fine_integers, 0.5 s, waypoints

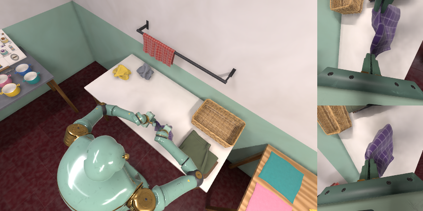R 504 -60 204, 61 17 -77, -78 0 -62, 3. L 501 64 201, 60 -17 -78, -79 1 -61, 2. Base. Camera 85 -245 1288, 43 29 -86, 64 -77 6
50397,-5959,20370,-18242,17252,-4647,283,50086,6414,20089,-18345,19600,-7996,198,0,0,0

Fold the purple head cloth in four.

50398,-5970,20371,-18236,17252,-4648,389,50104,6402,20117,-18344,19599,-7992,339,1366,2415,1
